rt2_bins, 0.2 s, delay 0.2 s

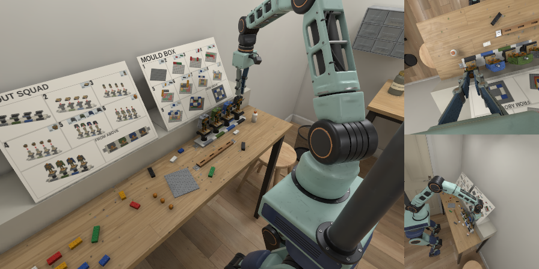R 539 -235 169, 0 1 -100, -9 100 1, 14. Base. Camera -67 512 635, 60 -51 -61, -64 -77 1

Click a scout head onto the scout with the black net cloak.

0 128 128 124 128 128 128 241 128 128 128
